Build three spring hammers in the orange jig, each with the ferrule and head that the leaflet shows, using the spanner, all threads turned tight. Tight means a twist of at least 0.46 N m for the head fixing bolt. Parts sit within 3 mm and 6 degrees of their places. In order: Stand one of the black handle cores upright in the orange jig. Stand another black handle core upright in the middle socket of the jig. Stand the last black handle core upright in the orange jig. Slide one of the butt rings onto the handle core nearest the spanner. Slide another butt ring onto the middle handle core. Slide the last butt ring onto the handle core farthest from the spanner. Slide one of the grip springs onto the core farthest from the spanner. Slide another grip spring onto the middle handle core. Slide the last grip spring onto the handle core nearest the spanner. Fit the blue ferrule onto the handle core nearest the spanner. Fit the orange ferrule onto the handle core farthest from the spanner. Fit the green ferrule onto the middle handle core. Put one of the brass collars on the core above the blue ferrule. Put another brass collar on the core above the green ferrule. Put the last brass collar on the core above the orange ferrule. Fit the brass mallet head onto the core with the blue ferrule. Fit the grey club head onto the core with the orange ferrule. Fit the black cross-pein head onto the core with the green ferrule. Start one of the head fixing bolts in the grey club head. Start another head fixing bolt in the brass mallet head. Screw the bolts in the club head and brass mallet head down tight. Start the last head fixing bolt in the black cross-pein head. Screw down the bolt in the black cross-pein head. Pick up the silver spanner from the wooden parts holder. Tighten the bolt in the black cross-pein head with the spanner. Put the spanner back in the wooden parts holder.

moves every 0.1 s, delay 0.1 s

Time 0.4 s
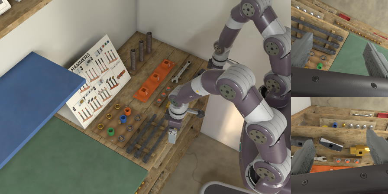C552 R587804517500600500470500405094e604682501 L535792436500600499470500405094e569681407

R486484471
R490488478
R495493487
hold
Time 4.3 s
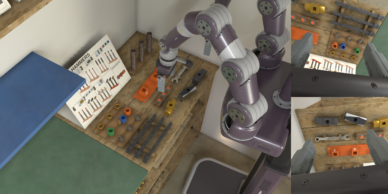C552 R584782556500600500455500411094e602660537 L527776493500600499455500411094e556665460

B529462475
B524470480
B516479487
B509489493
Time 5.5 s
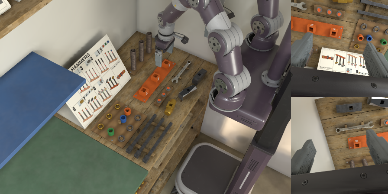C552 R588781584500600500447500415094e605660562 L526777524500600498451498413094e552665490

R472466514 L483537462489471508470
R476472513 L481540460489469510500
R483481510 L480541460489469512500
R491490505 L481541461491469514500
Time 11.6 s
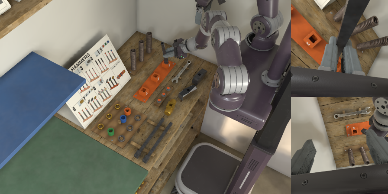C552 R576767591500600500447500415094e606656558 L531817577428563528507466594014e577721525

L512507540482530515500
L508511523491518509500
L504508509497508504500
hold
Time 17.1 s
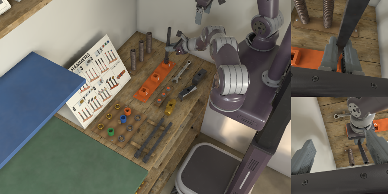C552 R576767590500600500447500415094e606656558 L535826596430556544553500585014e579741525

L500492498
hold
L501496497
hold
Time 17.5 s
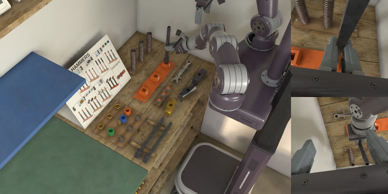C552 R576767591500600500447500415094e606656558 L535825596431557544554500584014e579738526

hold
L500501499
L500503499
L501504499
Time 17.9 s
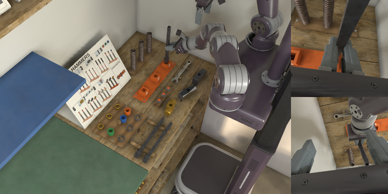C552 R576767591500600500447500415094e606656558 L535825596431557544554500584014e578738526

L501503499
L501502498
hold
hold
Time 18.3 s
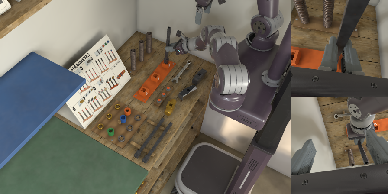C552 R576767590500600500447500415094e606656558 L535826596430556544553500584014e579740526

hold
L500495498
L500489498
L500487499
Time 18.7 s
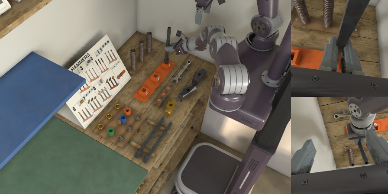C552 R576767591500600500447500415094e606656558 L535826596431557544554500584014e579740526

hold
hold
hold
L501502499
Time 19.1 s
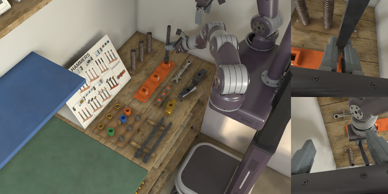C552 R576767591500600500447500415094e606656558 L535823596431557544554500584014e578736526

L502506498
L502508498
L501506498
L501503498
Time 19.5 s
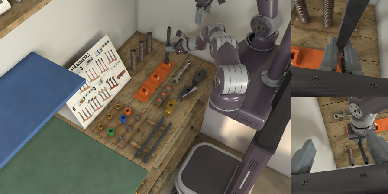C552 R576767591500600500447500415094e606656558 L535826596431557544554500584014e579740526

hold
hold
hold
hold
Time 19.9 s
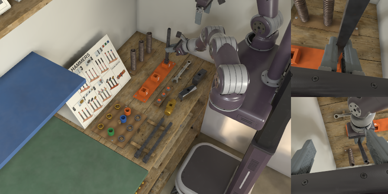C552 R576767591500600500447500415094e606656558 L535827596431557544554500584014e579741525

hold
L501504499
L501509498
L501512498501500501500
L501511499
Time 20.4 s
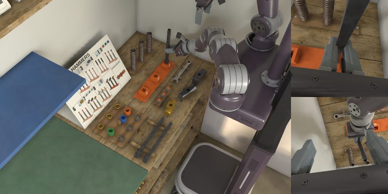C552 R576767591500600500447500415094e606656558 L536830596431557544554500584014e579744525

L501506499
hold
hold
hold
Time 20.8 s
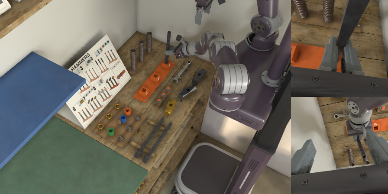C552 R576767591500600500447500415094e606656558 L536833596430556544553500585014e579749524

L500499499500500500520
hold
hold
hold
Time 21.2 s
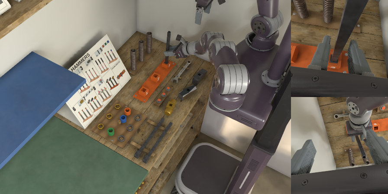C552 R576767591500600500447500415094e606656558 L536833596430556544553500585034e579749524

hold
hold
hold
hold
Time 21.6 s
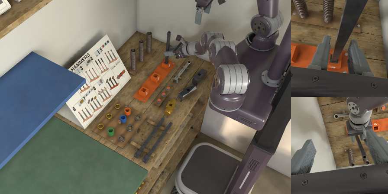C552 R576767591500600500447500415094e606656558 L536833596430556544553500584034e579749524

L506498496
L511497491
L517496483498500501500
L519496474494501502500
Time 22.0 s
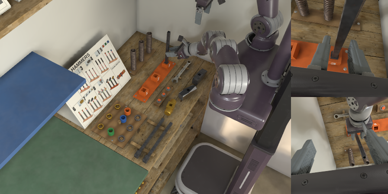C552 R576767591500600500447500415094e606656558 L538833593430556544554501584034e580747524

L513497459485503504500
L502499446476505506500
L493500437470506506500
L489501434467507505500
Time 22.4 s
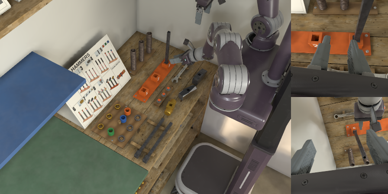C552 R576767591500600500447500415094e606656558 L542832575428561534558525578034e584736525

L487501433466508503500
L485501434467508501500
Re501500500 L483502433467508499500e482484502
L483502434468509497500
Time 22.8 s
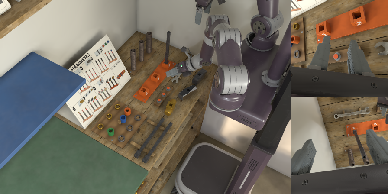C552 R576767591500600500447500415094e606656558 L536832548429569511564559549034e580726525

L481501435469510494500
L480500435470510492500
L479500434470510490500
L479500435471511488500
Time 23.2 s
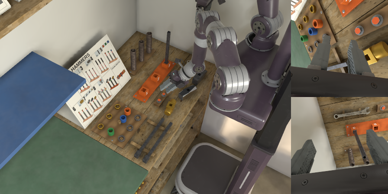C552 R576767591500600500447500415094e606656558 L528833521435575489575566510034e569721524

L479500436473512486500
L480501436475512484500
L481502436476511483500
L481503436477512481500
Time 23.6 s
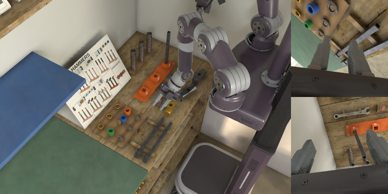C552 R576767591500600500447500415094e606656558 L518833495448580470585546474034e550718518

L482507436479512479500
L484512440482512479500
L488516452487509483500
L493517469492506488500
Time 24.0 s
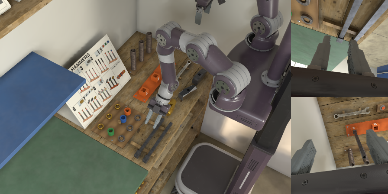C552 R576767590500600500447500415094e606656558 L511837470465582455586510450034e528720504

L497511483495503494500
hold
L501500499
hold
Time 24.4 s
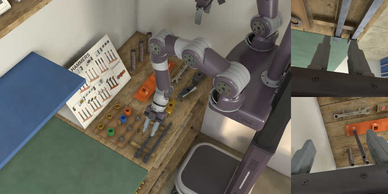C552 R576767590500600500447500415094e606656558 L509841465470582451585500447034e522725498

L501502499
L500513500
L501525501
L501530501
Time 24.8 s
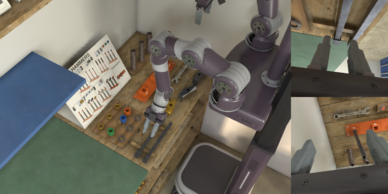C552 R576767590500600500447500415094e606656558 L509845465470582451585500447034e522728498

L501529501501501500500
L501525500
L501520499
L501511499
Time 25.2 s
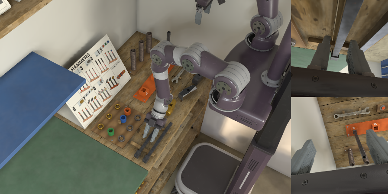C552 R576767590500600500447500415094e606656558 L509857465469582451585500447034e523740497

L501504500
hold
L501499500500500500466
hold
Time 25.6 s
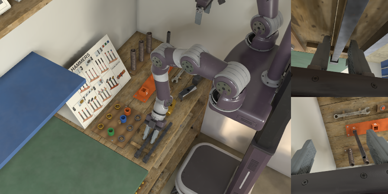C552 R576767590500600500447500415094e606656558 L510859465469582452584500446034e524743497

L500499499
hold
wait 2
L500492499
L500483501501500501500
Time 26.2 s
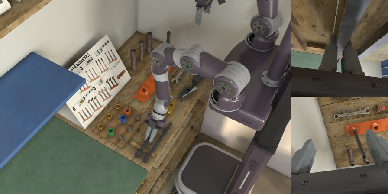C552 R576767590500600500447500415094e606656558 L510859465469582451585500447014e524743497

L501473508503497504500
L502465518507494509500
L503465536513490517500
L503468551519486523500
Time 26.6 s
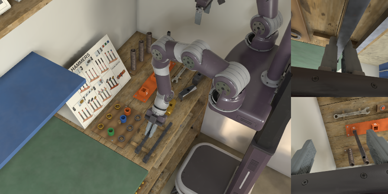C552 R576767590500600500447500415094e606656558 L510849469466583455586508450014e525733500

L505472559524484523500
L506474563527484522500
L506477564529484520500
L507478564531484518500e537487520
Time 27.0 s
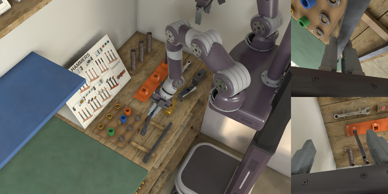C552 R576767591500600500447500415094e606656558 L512838493448581473586548481014e540722512

L507478564534485515500e533488516
L506477565535486513500e529489512
L505477564536486509500e525492509
L505477565537487506500
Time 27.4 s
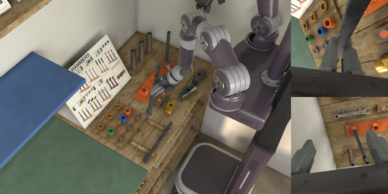C552 R576767591500600500447500415094e606656558 L515829520435576497572563528014e555716518

L505478566539487503500
L505481565539488501500
L505487567539490498500
L505493564538491495500
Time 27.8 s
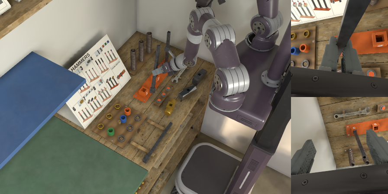C552 R576767591500600500447500415094e606656558 L517821548430567524560537571014e562715520

L504502546528494495500
L502509524515497497500
L501508509506499499500
hold
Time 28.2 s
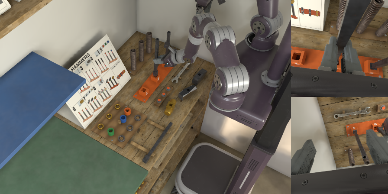C552 R576767591500600500447500415094e606656558 L519822568431558542553502585014e565723521

L501498499
hold
L501499499501500501500
L501502499
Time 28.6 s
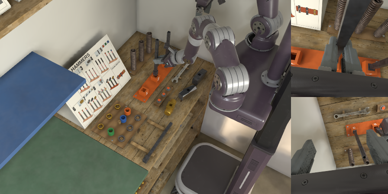C552 R576767590500600500447500415094e606656558 L519823569431558543553500585014e565724521

L501506499
L501508499
L501508499
hold
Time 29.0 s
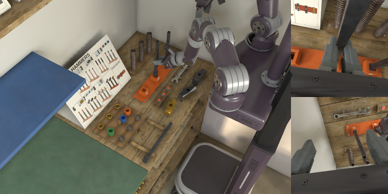C552 R576767591500600500447500415094e606656558 L519826569431557543553500585014e565728522

hold
hold
hold
L501503498
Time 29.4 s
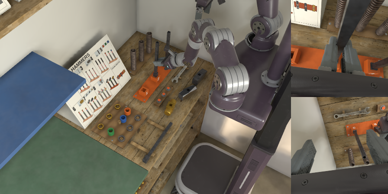C552 R576767591500600500447500415094e606656558 L519828569431558543553500585014e565729522

L501509498
L501512498
L501511498501500501500
L501506498
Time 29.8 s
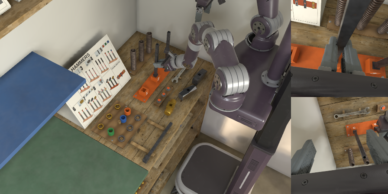C552 R576767591500600500447500415094e606656558 L519831569430557544553500585014e565733521

hold
hold
hold
hold
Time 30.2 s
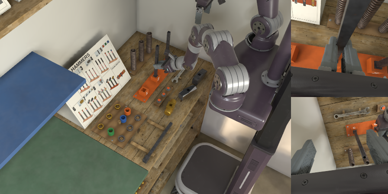C552 R576767591500600500447500415094e606656558 L519833569430556544553500585014e566735521

L501500499500500500520
hold
hold
hold
hold
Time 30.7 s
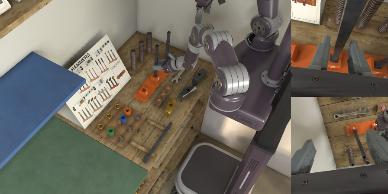C552 R576767591500600500447500415094e606656558 L519834569430557544553500585034e566736521

hold
hold
L505498495
L511497491
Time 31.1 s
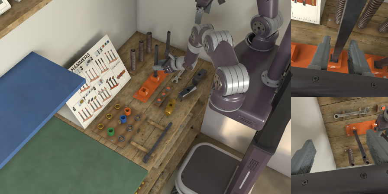C552 R576767591500600500447500415094e606656558 L519834569430557544553500585034e566736521

L518496484497501500500
L521496475493502501500
L514498458481504504500
L505499443469506507500
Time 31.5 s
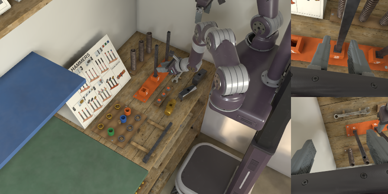C552 R576767591500600500447500415094e606656558 L526832563431558542554504584034e570732521

L498500434461509506500
L494500431459510503500
L493500431459511500500
L493500431460512497500
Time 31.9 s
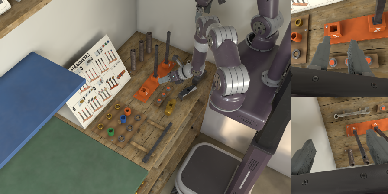C552 R576767591500600500447500415094e606656558 L526832537429568519562547562034e568724521

L493500430460514493500
L493500430462514490500
L494501430464515487500
L495502430465515484500
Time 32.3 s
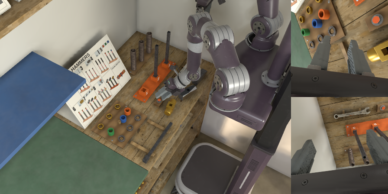C552 R576767591500600500447500415094e606656558 L522832509436576492575564516034e558719519

L496503430467516481500
L497505431469516479500
L498508432473516476500
L499512436476516475500
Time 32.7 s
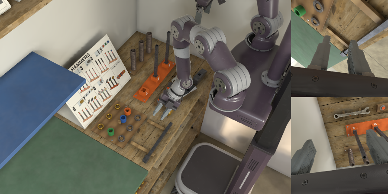C552 R576767591500600500447500415094e606656558 L520834480452581467587539469034e541719511

L500517450483513480500
L501518468489508486500
L502512484494503493500
L502504495498501498500
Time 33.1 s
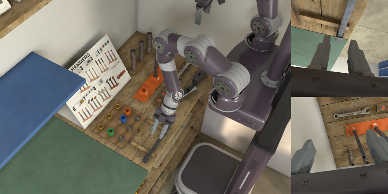C552 R576767590500600500447500415094e606656558 L519840459468582453585503447034e525726499

hold
hold
L500499499
hold
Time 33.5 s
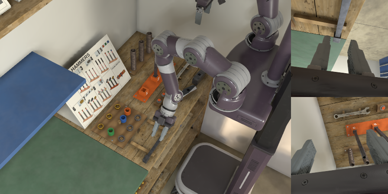C552 R576767590500600500447500415094e606656558 L520842458469582451585500447034e524727498

L500506500
L500519500
L500528500
L500530500
